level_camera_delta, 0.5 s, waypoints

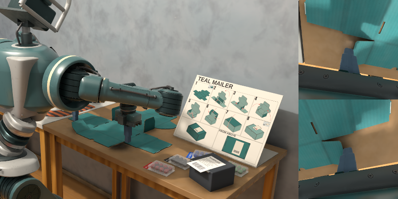R -65 640 1443, 1 100 -1, 75 -1 -66, 0. L -324 639 1664, 0 100 1, 76 1 -65, 0. Base. Camera 684, 1 31 95, 100 -4 0

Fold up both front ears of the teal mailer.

R510527491501500501500 L489527509499500499500 B500500500
